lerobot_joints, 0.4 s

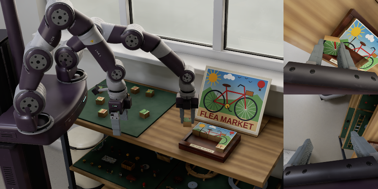R joints -22 20 1 131 0 28 22, 342 -75 251, 0 0 -100, 0 100 0, 94. L joints 5 49 39 47 0 45 -92, 556 230 97, 0 0 -100, 100 5 0, 35. Torso joints 749. Base. Camera 739 -1333 1085, -21 85 -48, 98 21 -6
{"right_j1.pos": -22.2, "right_j2.pos": 20.0, "right_j3.pos": 1.0, "right_j4.pos": 130.7, "right_j5.pos": -0.2, "right_j6.pos": 28.2, "right_j7.pos": 22.4, "right_grip.pos": 100, "left_j1.pos": 4.8, "left_j2.pos": 48.9, "left_j3.pos": 38.7, "left_j4.pos": 47.3, "left_j5.pos": 0.3, "left_j6.pos": 45.1, "left_j7.pos": -92.1, "left_grip.pos": 37, "t1.pos": 748.8, "forward.pos": 0.0, "left.pos": 0.0, "turn_left.pos": 0.0}

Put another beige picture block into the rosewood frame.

{"right_j1.pos": -22.2, "right_j2.pos": 19.9, "right_j3.pos": 1.0, "right_j4.pos": 130.7, "right_j5.pos": -0.1, "right_j6.pos": 28.3, "right_j7.pos": 22.3, "right_grip.pos": 100, "left_j1.pos": 1.0, "left_j2.pos": 67.7, "left_j3.pos": 25.3, "left_j4.pos": 30.1, "left_j5.pos": 7.1, "left_j6.pos": 45.1, "left_j7.pos": -113.6, "left_grip.pos": 29, "t1.pos": 748.8, "forward.pos": 0.0, "left.pos": 0.0, "turn_left.pos": 0.0}
